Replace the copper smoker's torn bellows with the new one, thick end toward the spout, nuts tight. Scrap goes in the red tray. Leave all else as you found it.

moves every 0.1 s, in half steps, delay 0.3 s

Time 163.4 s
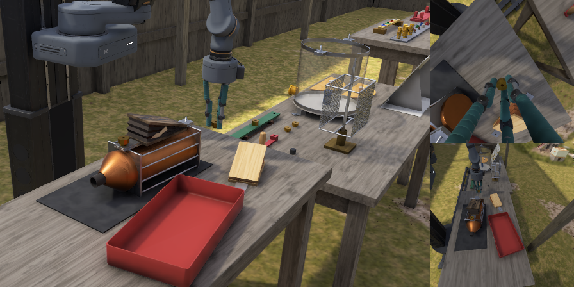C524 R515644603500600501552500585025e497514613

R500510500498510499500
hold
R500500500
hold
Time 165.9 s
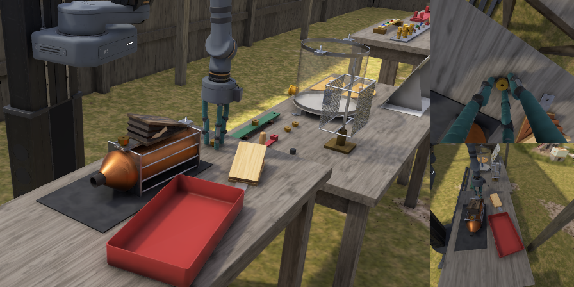C524 R515657603500600500575500566040e502526611

R499442502502510501500
R500420500502512501500
R500404500500516500500
R500396500500518500500
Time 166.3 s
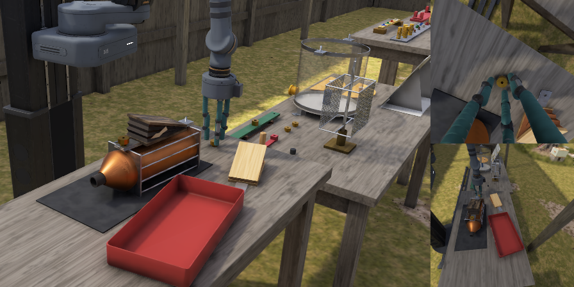C524 R515652603500600500577500563039e501523611

R497394496502522501500
R492396489502526501500
R481402474501536503500
R470410460501548503500
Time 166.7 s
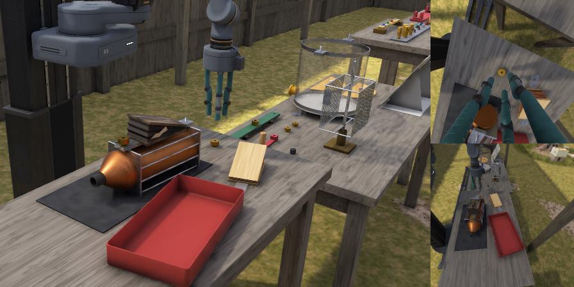C524 R515630603501600500585499553039e491507616

R459428441502560501500
R448446427501570503500
R442468417501574503500
R437486413501574503500
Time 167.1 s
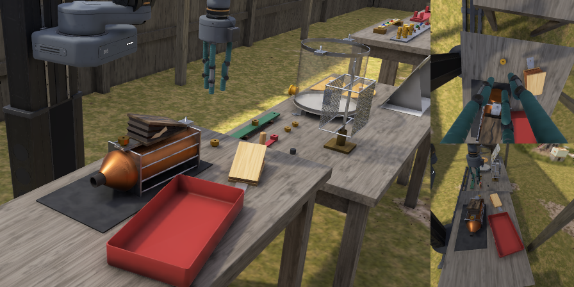C524 R510609596501600500597499525039e477494620

R435496412501574503500
R436498410499574502500
R435500412499572502500
R435502412499572502500
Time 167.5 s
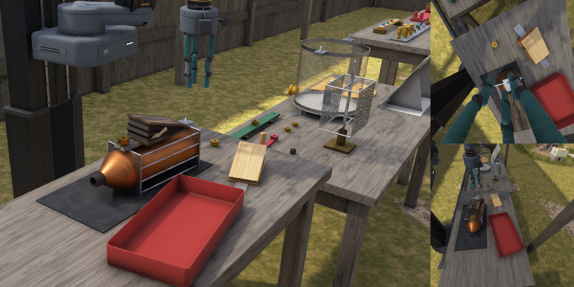C524 R496603578501600501595500469039e468491613

R435502412499572502500
R437500413499570502500
R437500413499572502500
R438500416499572502500
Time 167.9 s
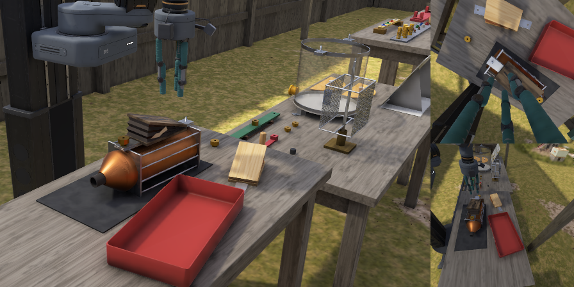C524 R482603559501600501564500423039e464492601

R438504416499572502500
R439508418499568502500
R449514430499560502500
R461520446497550501500
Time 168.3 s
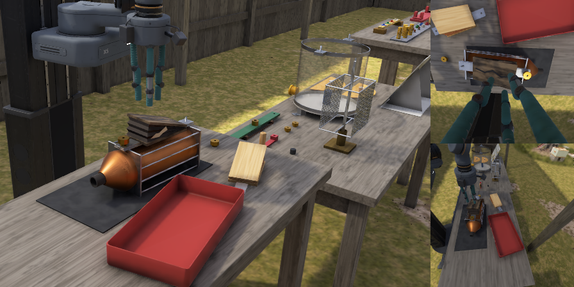C524 R468603540500600501514501401039e459494588

R479522470497534501500
R493522488498518499500
R497514496498508499500e499514497
R498504499
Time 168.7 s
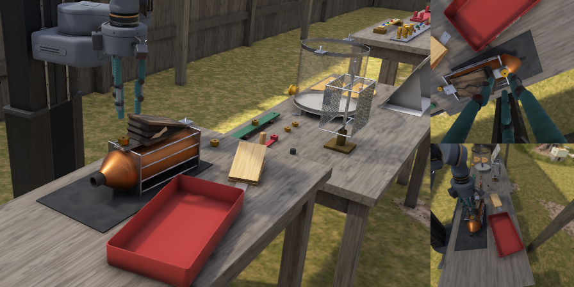C524 R457607526500600501471501404039e454499575

hold
hold
hold
R500512500
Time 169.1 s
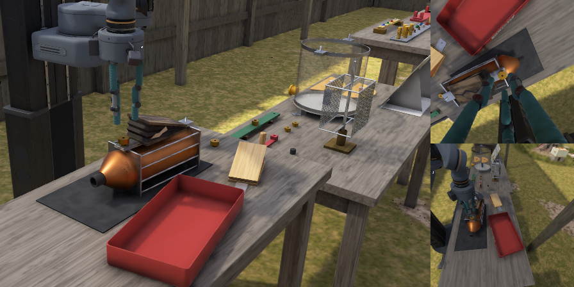C524 R457609526500600501465501406039e453501573

R500528500
R500544500499498502500
R500552500
R499548502
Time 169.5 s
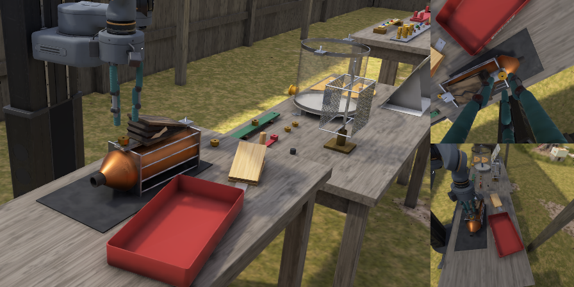C524 R457611526500600500466500406039e454502573

R499538502
R500526500
R500516500
R500508500
